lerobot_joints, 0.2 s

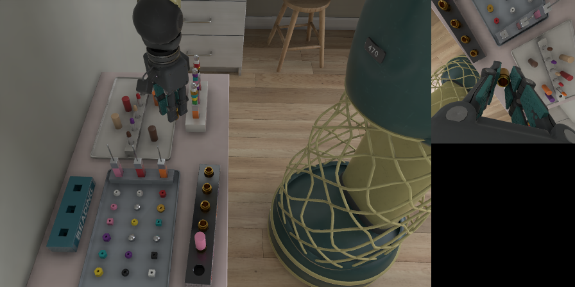R joints 138 17 28 119 -52 -40 34, 625 -105 220, -1 -1 -100, 38 -92 0, 19. Torso joints 672. Camera 716 446 796, -20 -57 -79, -94 34 0
{"j1.pos": 137.9, "j2.pos": 16.8, "j3.pos": 27.6, "j4.pos": 119.2, "j5.pos": -52.4, "j6.pos": -39.6, "j7.pos": 34.4, "grip.pos": 17, "t1.pos": 672.1}

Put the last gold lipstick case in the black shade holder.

{"j1.pos": 135.8, "j2.pos": 13.3, "j3.pos": 31.6, "j4.pos": 116.5, "j5.pos": -51.1, "j6.pos": -40.3, "j7.pos": 34.7, "grip.pos": 0, "t1.pos": 671.7}
